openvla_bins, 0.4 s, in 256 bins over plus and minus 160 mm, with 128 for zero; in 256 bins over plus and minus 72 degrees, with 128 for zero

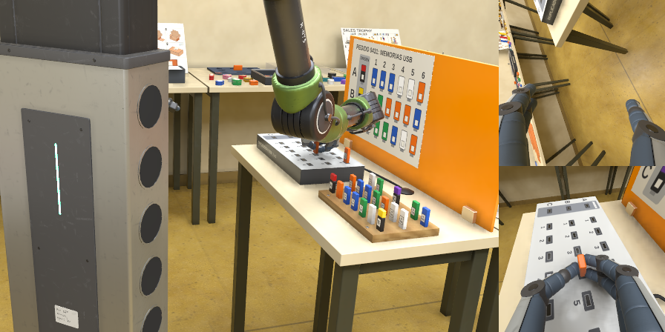R 192 -57 1577, -13 35 93, 99 -5 16, 3, tips 0 -10 143, 12 9 146, -12 10 145. L -240 -104 1545, 24 46 86, -29 87 -39, 126, tips 0 75 145, 12 -74 147, -12 -74 147. Base. Camera 1263, 5 -95 -31

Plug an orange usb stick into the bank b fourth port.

129 122 126 128 128 128 0 128 128 128 128 128 128 128 128 128 128 128 128 128 128 128 255 128 128 128 128 128 128 128 128 128 128 128 128
